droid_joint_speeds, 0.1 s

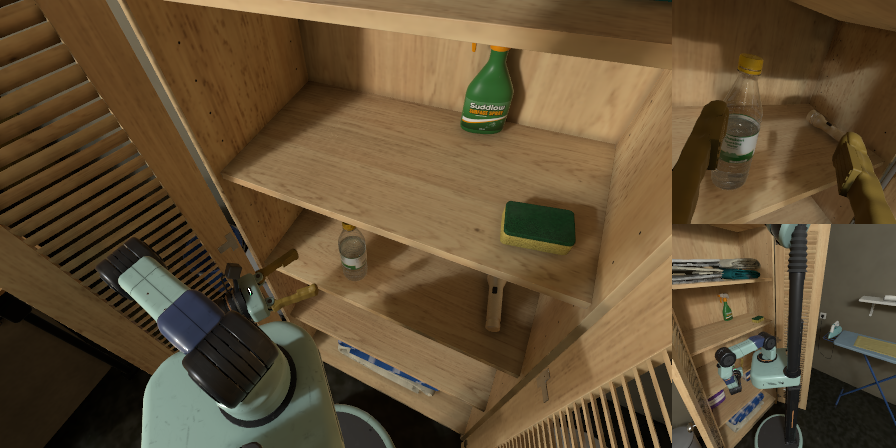R joints -36 82 110 -67 85 11, 276 -97 972, 21 -98 -1, -98 -21 0, 81. Torso joints 818. Camera -128 -125 1611, 61 -9 -78, -28 -95 -11

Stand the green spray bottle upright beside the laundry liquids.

[-0.01, -1.10, 0.89, 0.02, 0.09, -0.19, 0.19, 0.000]
